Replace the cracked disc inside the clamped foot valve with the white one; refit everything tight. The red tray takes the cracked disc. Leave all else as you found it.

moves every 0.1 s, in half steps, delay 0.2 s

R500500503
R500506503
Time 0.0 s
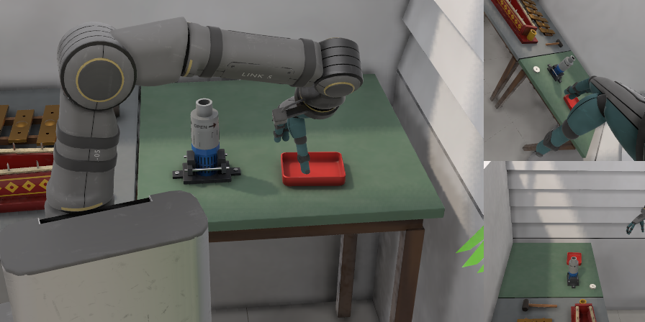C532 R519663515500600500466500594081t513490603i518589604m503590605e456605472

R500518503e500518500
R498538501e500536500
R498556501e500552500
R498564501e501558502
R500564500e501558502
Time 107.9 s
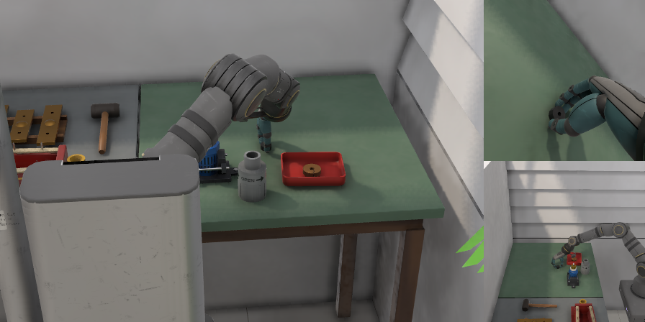C532 R512731634500600500489500599018t513523604i520553605m506554605e496649542

R497444500500452500500i499495498
R492402494500420500500i499494498m500494498
R482366484500394500500t501511497
R466346468500378500500t501513497m500494498
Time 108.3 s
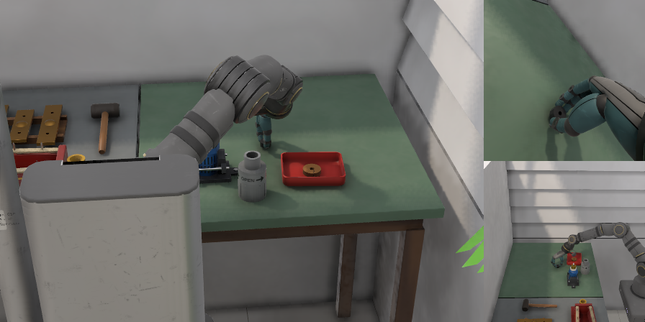C532 R512724634500600500469500595017t513523604i520553605m505554605e499651541

R446344451500370500500t501514496i499493498m500493498
R421362430501366502500t501515496
R400386414500364503500m500493497
R383424400498364501500
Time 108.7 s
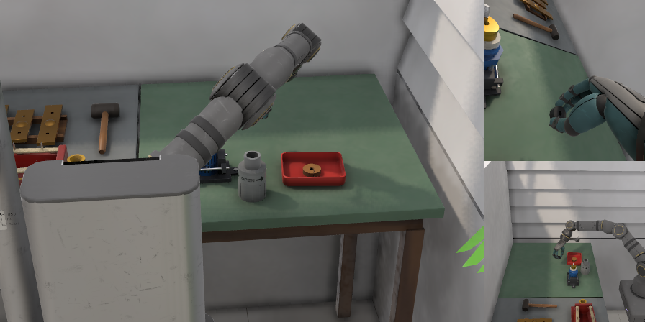C532 R504700628501600500416500555017t513524604i520553605m505554605e498654544

R378456396497368500500
R393492409497384500500
R418514430498404501500
R451520457497438503500
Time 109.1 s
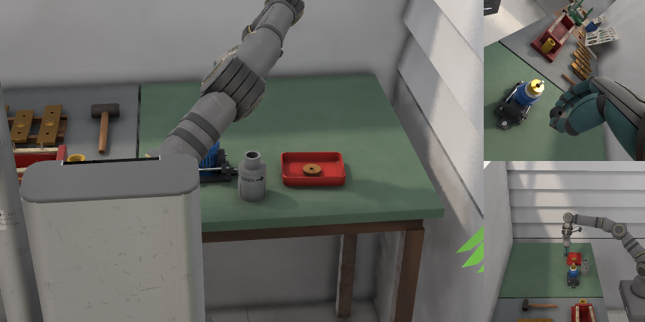C532 R489691615501600501400501494017t513524604i520553605m505554605e494648544

R475514479498466501500
hold
hold
hold
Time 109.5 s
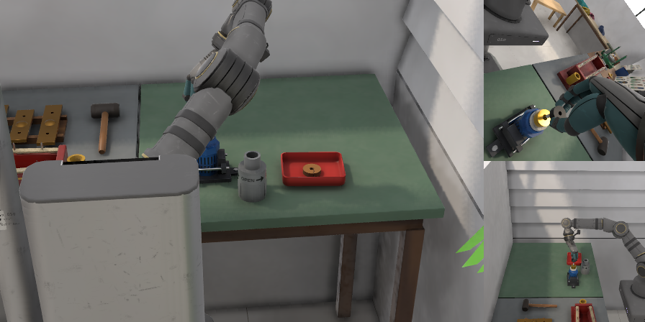C532 R480694608500600500408500460017t513524604i520553605m505554605e493647544

hold
R500512500498490501500
R502524499498478501500
R500532500500468500500
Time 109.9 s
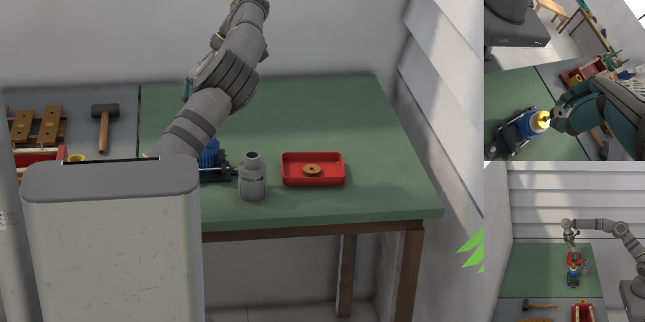C532 R480694608500600500409500458017t513524604i520553605m505554605e493647544

R500530500500464500500
R500520500
R500510500499484498500
R500504500
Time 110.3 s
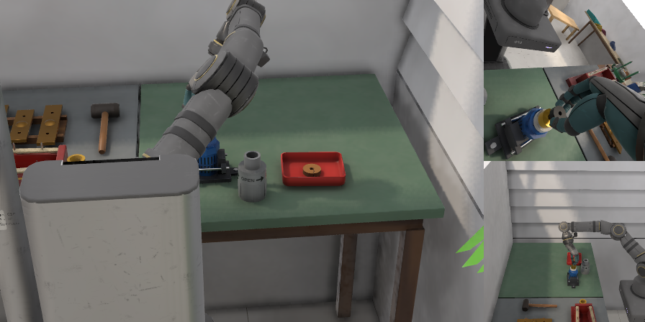C532 R480699608499600500417500444017t513524604i520553605m505554605e493651548

hold
R500502500500500500500
hold
R500502500500512500500
R500502500500530500500
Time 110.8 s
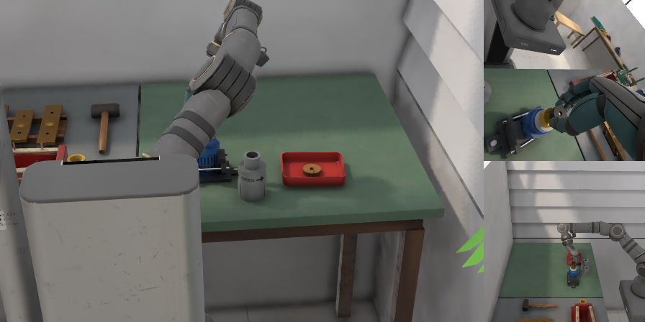C532 R480699608500600500419500442017t513524604i520552605m505554605e492651548

R500502500500558500500
R500502500500586500500t500514496
R500502500500614500500e521440410
R498502501500632500500
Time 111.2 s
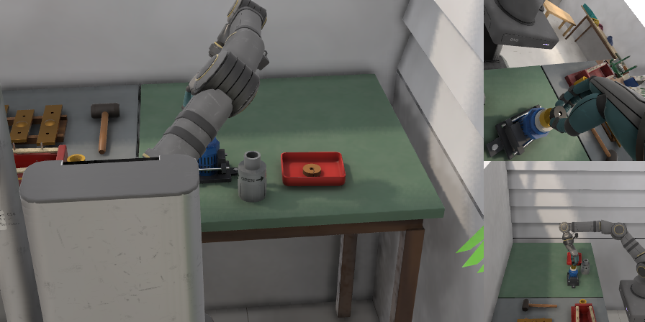C532 R480699608500600500405500469017t512524604i520552605m505554605e494648543

R498500501501644502500
R498500501501650502500
R498502501501650502500
R498502501498650501500
